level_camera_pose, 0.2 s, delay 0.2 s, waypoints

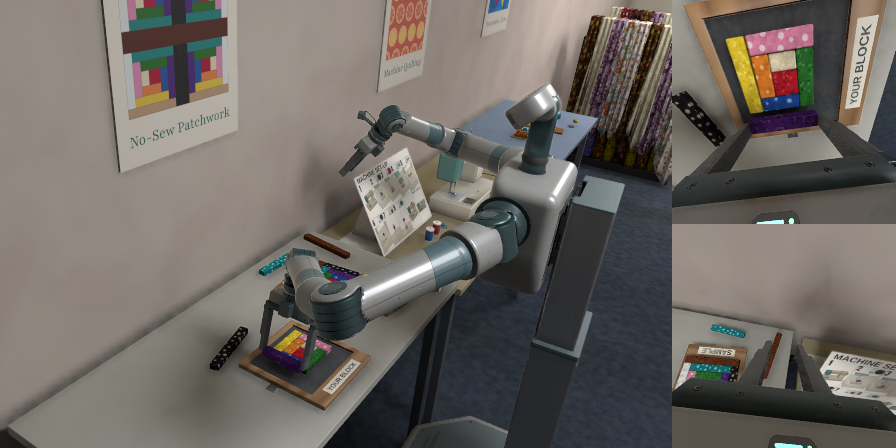R 92 793 1955, -50 82 28, 49 0 87, 45. L -67 1046 1264, -13 97 -20, 85 0 -53, 124. Base. Camera 1106, 3 46 89, 100 -7 0
R523698739450582528549500587045 L483761566487597480585500447124 B500500500

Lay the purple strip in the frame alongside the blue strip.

R523698739450582528548500588045 L483764567487597480585501447119
